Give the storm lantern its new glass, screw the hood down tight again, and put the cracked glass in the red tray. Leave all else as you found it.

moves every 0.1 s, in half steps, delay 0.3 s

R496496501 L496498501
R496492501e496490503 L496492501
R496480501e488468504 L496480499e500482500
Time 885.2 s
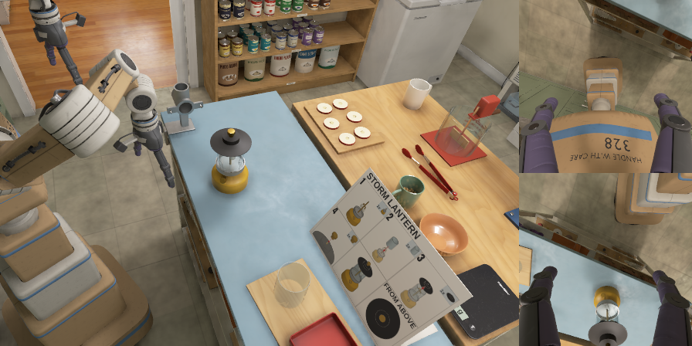C548 R439690421500600500429500570126t500426646i500574647e429606369 L378654469500600500571500430126t500575646i500426647e313591476

R496462499e483448505 L494464499e496464501
R496448499e481438505 L494450501e496456499
R496444499e483440505 L496446501e499456496
R496450501e489446506 L496452501e502460498
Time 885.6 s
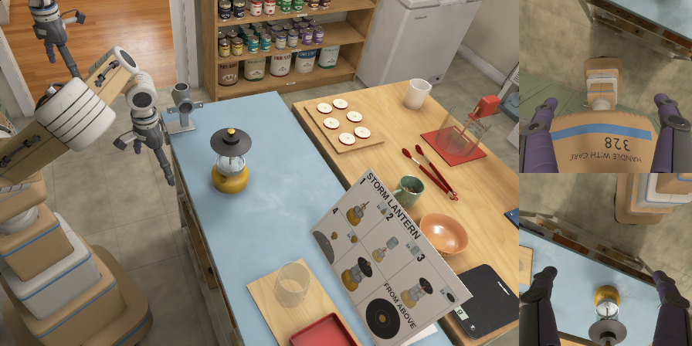C548 R439688421500600500429500570126t500426646i500574647e427603369 L378652469500600500571500430126t500575646i500426647e312590475

R498456500e493450505 L496456501e502460500
R498458500e493452505 L496458501e502460502
R496458501e495452505 L496460501e502460502
R496468501e499458506 L496470499e503460504
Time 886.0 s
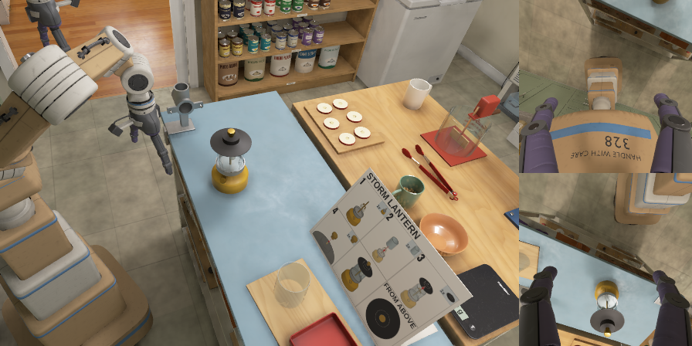C548 R439676421500600500429500570126t500426646i500574647e423590370 L377641469500600500571500430126t500575646i500426647e311580475

R496484499e499474506 L496484499
hold
hold
hold
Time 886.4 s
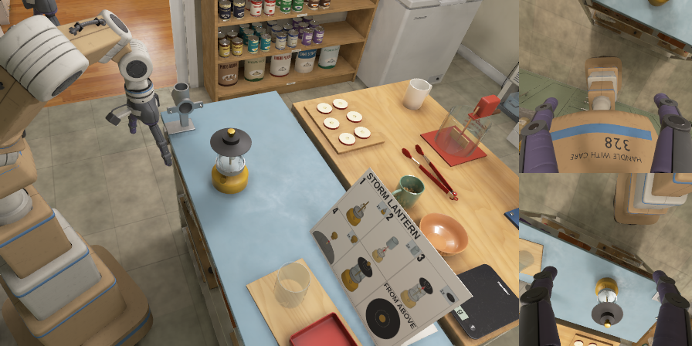C548 R439669421500600500429500570126t500426646i500574647e422580371 L378633469500600500571500430126t500575646i500426647e311570475

hold
hold
B504495496
B510487489
B517478482
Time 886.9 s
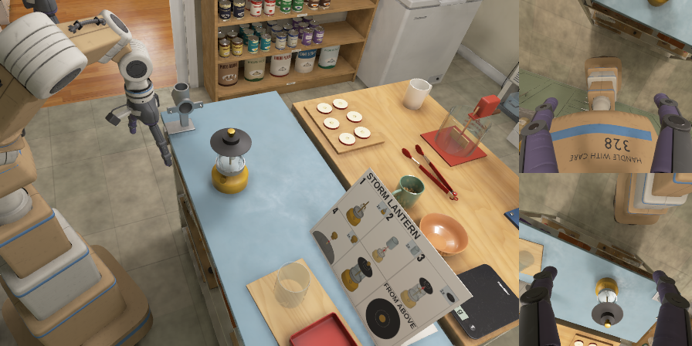C548 R439669421500600500429500570126t500426646i500574647e422579371 L378634468500600500571500430126t500575646i500426647e311570476

B523469475
B528462469
B533455463
B535450460
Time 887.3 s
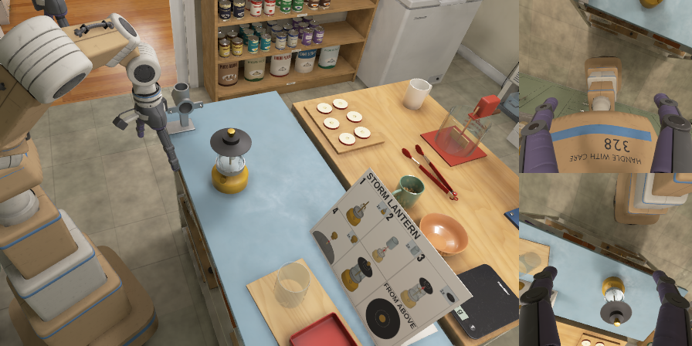C548 R447669416500600500432500573126t500426646i500574647e427579367 L387633466500600500568500427126t500575646i500426647e320570475

B537447458
B538448458
B538448458
B534452461
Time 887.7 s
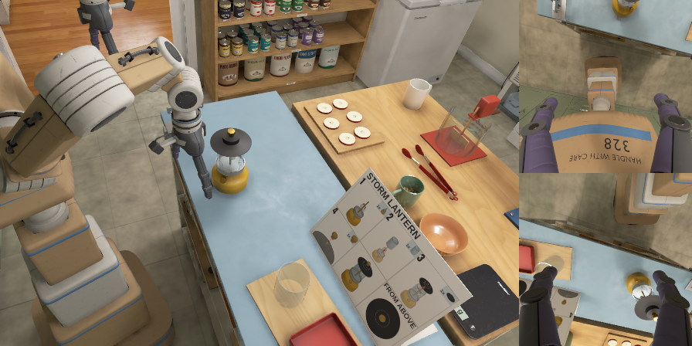C548 R470670397500600500440500580126t500426646i500574647e443579352 L417634453500600500560500420126t500575646i500426647e348570471

B532456464
B528463470
B522470476
B515480484
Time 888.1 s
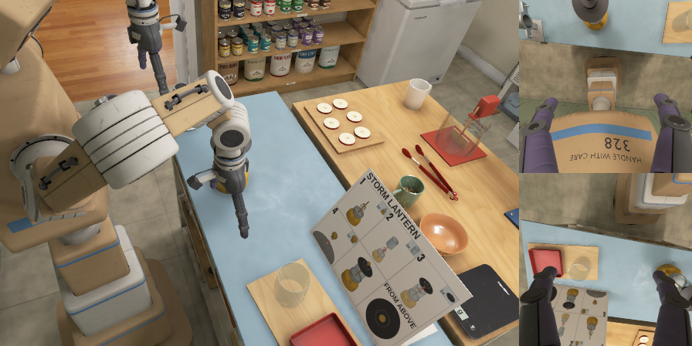C548 R492670374500600500451500587126t500426646i500574647e459579332 L446634436500600500549500413126t500575646i500426647e379570462

B508489491
hold
hold
hold
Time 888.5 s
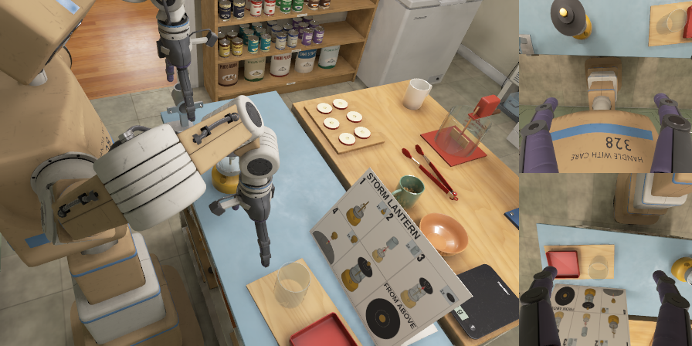C548 R502670360500600500457500590126t500426646i500574647e468578319 L460633425500600500543501410126t500575646i500426647e397569456

hold
hold
hold
hold
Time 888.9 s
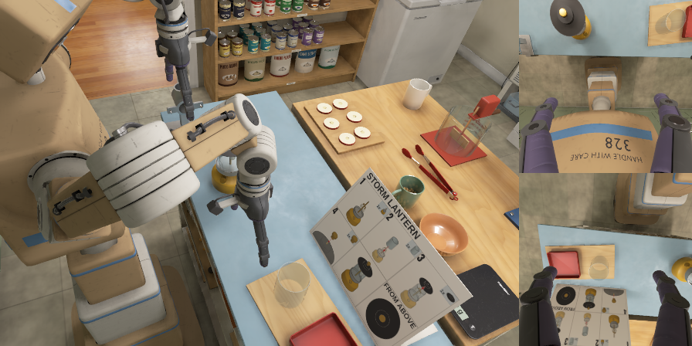C548 R501669361500600500457500590126t500426646i500574647e469578318 L460633426500600500543500410126t500575646i500426647e399569455

hold
hold
hold
hold
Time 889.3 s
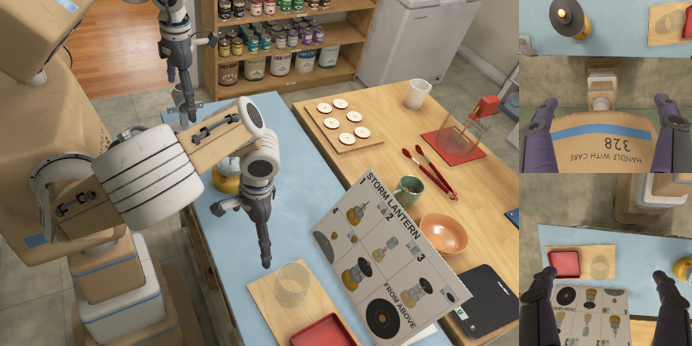C548 R502669360500600500457500590126t500426646i500574647e469579318 L460633425500600500543500410126t500575646i500426647e400570455

R501500496502500498500
R506500489506498497500
R514502484509498494500e492508473
R521506477513498490500e488510463
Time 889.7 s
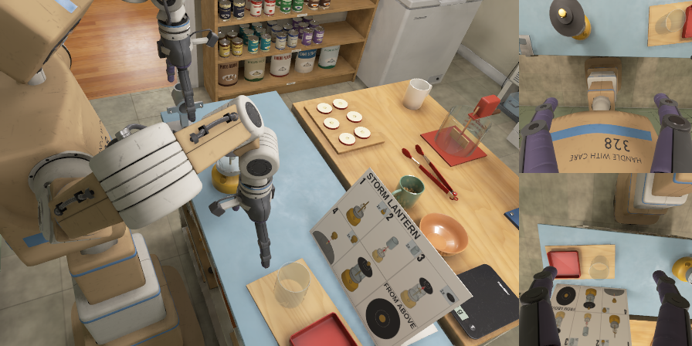C548 R502669360500600500457500590126t500426646i500574647e469579318 L460633425500600500543500410126t500575646i500426647e400570455

R524510470516496487500e484518450
R525516468520494487500e482528440
R527524467524492484500e480538434
R526532472527492480500e479548428
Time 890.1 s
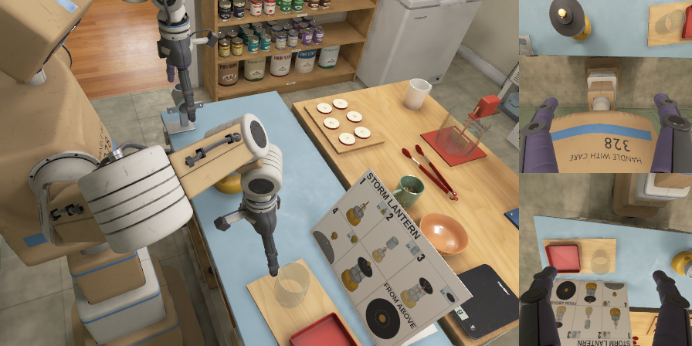C548 R507671356505600509455495589126t500426646i500574647e467581312 L460633425500600500543500410126t500575646i500426647e399570455

R521538478527492478500e479558428
R517544489529490477500e481570432
R511552504528490475500e486582435
R506558523530490473500
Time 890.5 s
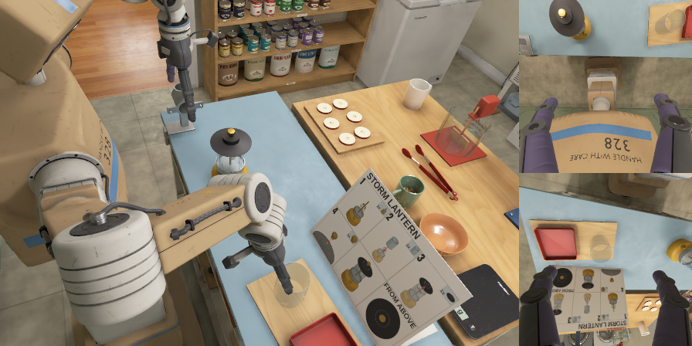C548 R513677350514596525450485585126t500426646i500574647e463589297 L460633425500600500543500410126t500575646i500426647e400570455

R501558542528490473500e497602454
R493558560526488474500e505608469
R486554579526486474500e511610480
R476546595522486474500e521606495
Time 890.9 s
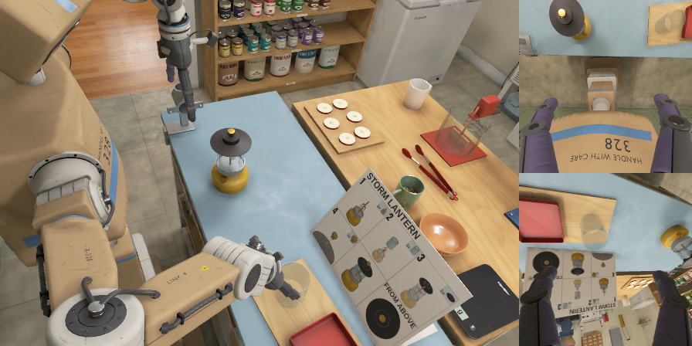C548 R517690352529582550438476575126t500426646i500574647e459606283 L460633425500600500543500410126t500575646i500426647e400569455

R470540604519486477500
R460532607515484477500
R454524606511484480500e537578531
R449518603507484481500e543566542
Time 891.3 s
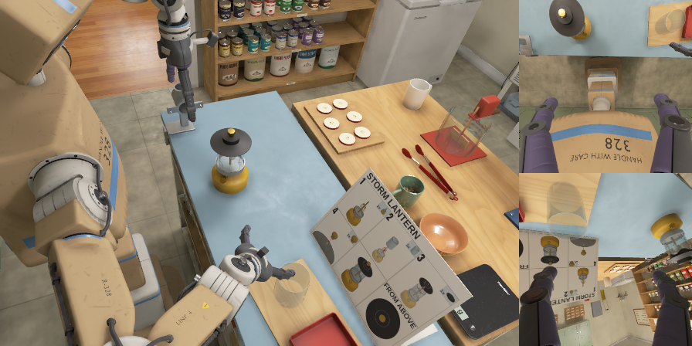C548 R514701371536565567426476563126t500426646i500574647e462630279 L460633425500600500543500410126t500575646i500426647e400570455

R446512594503482481500e544552546
R442510580499482484500e540542546
R444506570498482486500e535534545
R447506559496484486500e533526545
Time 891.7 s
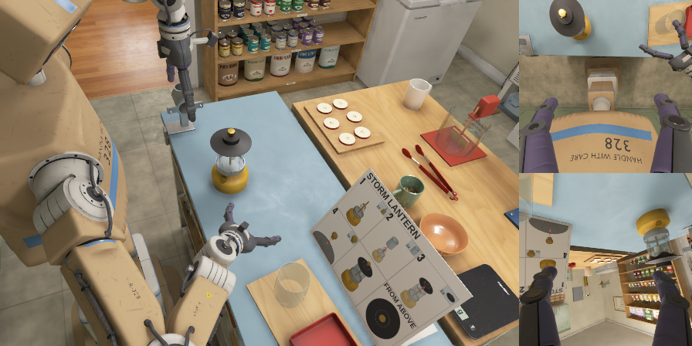C548 R504706394536554576416483551126t500426646i500574647e471648286 L460633425500600500543500410126t500575646i500426647e399570455

R455506546494486487500e529518540
R463504534494488491500e523510533
R471502523497490492500e518504524
R480500513497492494500
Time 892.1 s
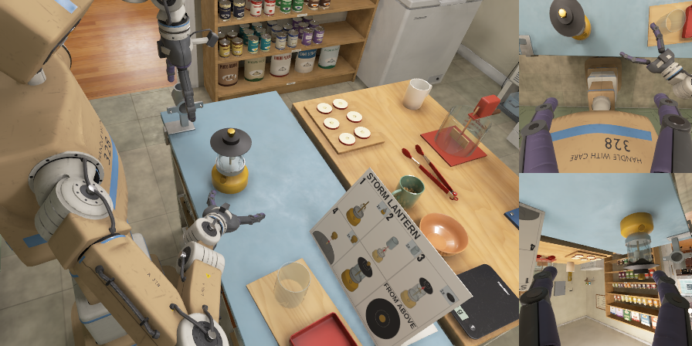C548 R493708408532552579409494540126t500426646i500574647e479656296 L460633425500600500543500410126t500575646i500426647e400570455

R487498508
hold
hold
hold
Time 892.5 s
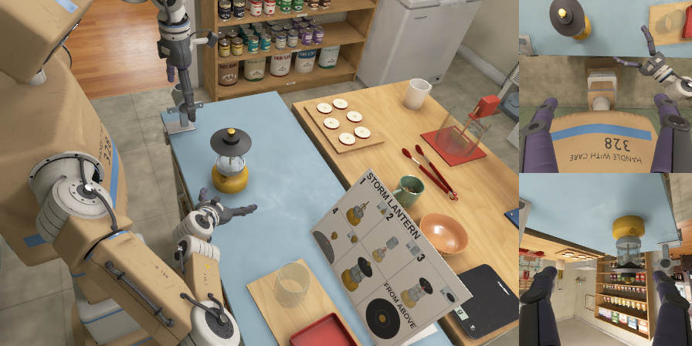C548 R488709412529553580406500534126t500426646i500574647e483657302 L460633425500600500543500410126t500575646i500426647e400570455

hold
hold
R494496501
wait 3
R487496522t500505500i500495500 L502512516500506500500t500489500i500511500
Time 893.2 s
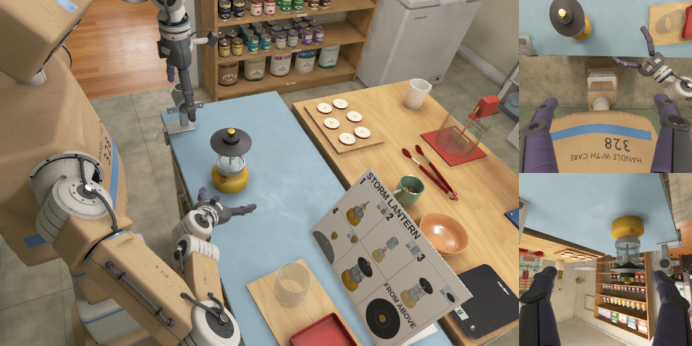C548 R488709412529553580406500534126t500426646i500574647e483658302 L460633425500600500543500410126t500575646i500426647e400570455

R475494546 L511528533500512500500t500488500i500512500
R465498572t500505500 L521546553500518500500t500489500i500511500
R457502586t500503501i500495501 L524556565500522498500t500492499i500510499
R453512590t500515503i500477504e512556599 L527560567500524498500t500493500i500511500e536516535
R457522586t500504501i500492502e499554595 L524556563500522498500t500494500i500511500e542522538
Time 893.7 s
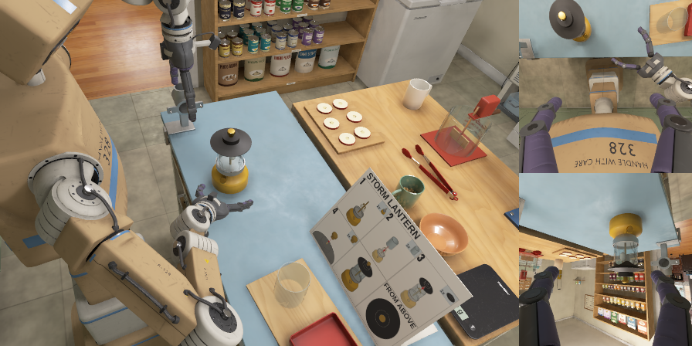C548 R486709415529553580406500534126t500428646i500571647e485661307 L461636427500600500541501409121t500569647i500432647e401570456

R466534582t500514502i500478502e488552591 L521554559500520500500t500494500i500512500e540524536
R478542578t500493498i500512497e482542582 L521552555502518500500t500494500i500512500e537524531
R493544572t500493498e485530571 L523550553502518498500t500493500i500512500e538528533
R506542566e489518560 L523550553502516498500t500492500i500512500e536530535
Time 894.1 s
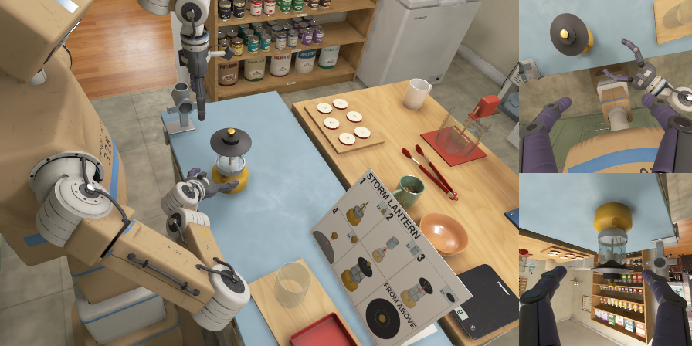C548 R478711434528553580406500534104t500438648i500558649e487673328 L467648441500600500525500403096t500558646i500445647e407573464

R515536556i500507498 L521548555500516498500t500492500i500512500e536534535
R515526542 L521548555500516498500t500492500i500505500e534536533
R508514523 L521550553502516498500t500492500i500505500e535540531
L522548551502516498500t500491500i500503500e535542531
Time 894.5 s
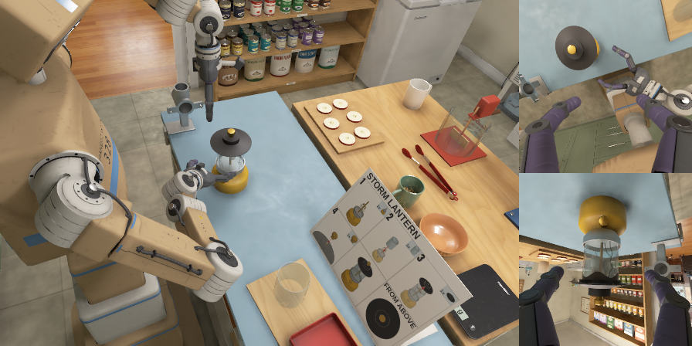C548 R475722452529553580406500534115t500434647i500565648e483680344 L474662454500600500510500401072t500549646i500460647e415579472

L523548553500516500500t500497500i500506499e535546529
L523550555500516500500t500485497i500525493e533550527
L523550553502516498500t500495500i500501500e530554526
L520548551502516498500t500498500i500498501e528554522
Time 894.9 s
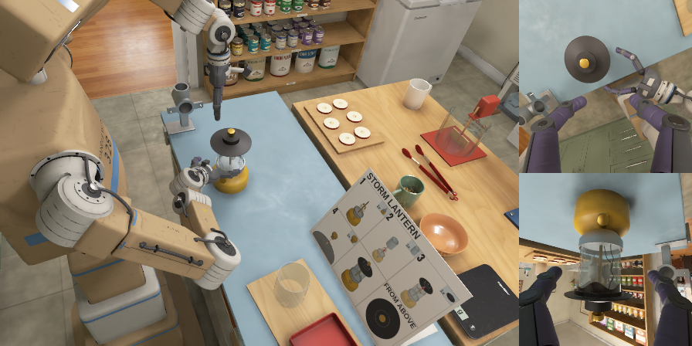C548 R478726458529553580406500534118t500432646i500567647e482681349 L479673466500600500498500400055t500539646i500467647e422587480

L517540544502514500500t500502501i500488503e523548515
L512532535502510498500i500493501e520540509
L505518519
L499504506500502500500
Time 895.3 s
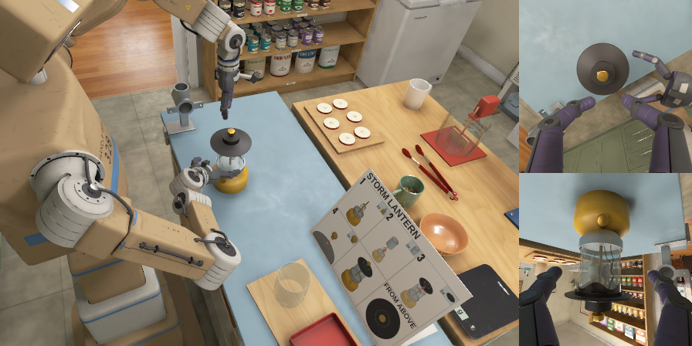C548 R478726458529553580406500534118t500432646i500567647e482681349 L485684478500600499485499401038t500531646i500476646e428597486

hold
hold
hold
hold
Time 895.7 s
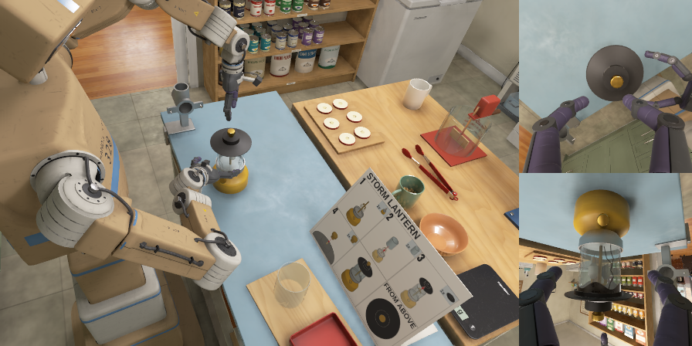C548 R478726458529553580406500534118t500432646i500567647e483681349 L487689483500600500481500402045t500531646i500469646e430602487

L496496499
L494494499
hold
hold
hold
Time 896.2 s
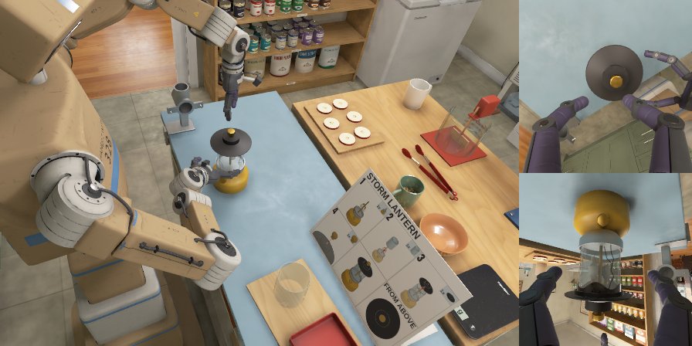C548 R478726458529553580406500534118t500432646i500567647e483681349 L487689483500600500480500402046t500531646i500469646e430602487

R506516513500502500500 L498504484
R515532528 L501512469
R521542541500502498500 L502522471
R526548547500502498500 L499528480
R524544549500502500500 L496532490
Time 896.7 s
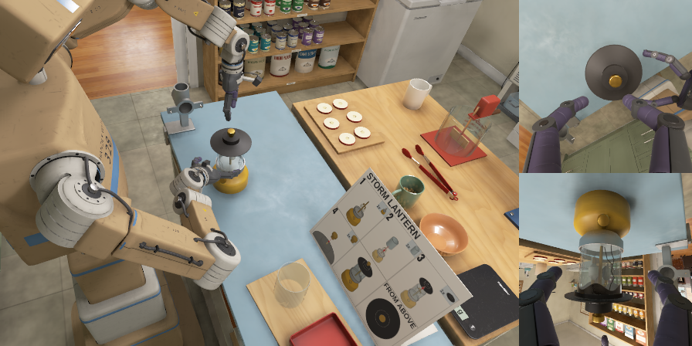C548 R479728459529553580406500535118t500432646i500567647e482681350 L487689482500600500481500402046t500531646i500469646e430602487

R517534546 L496534499500500498500
R515528542 L496534501
R512520535 L496532501e511534506
R505510519 L496532499e511536506
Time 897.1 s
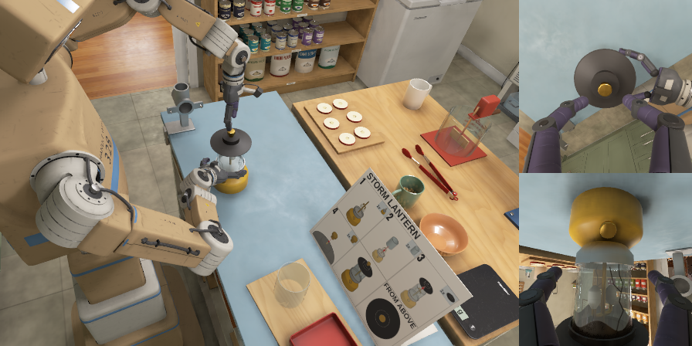C548 R484738469530553579407500536118t500432646i500567647e477684360 L488695477500600500481500402046t500531646i500469646e433606485

L496530499
L495516497
hold
L496498499
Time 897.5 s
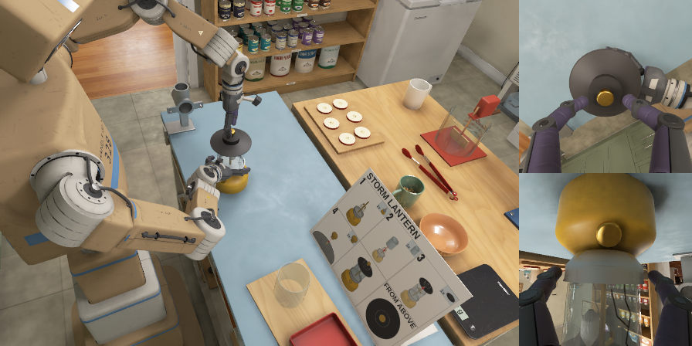C548 R487743477530553579407500536118t500432646i500567647e473685368 L488703478500600500481500402046t500531646i500469646e434612487

hold
hold
hold
hold
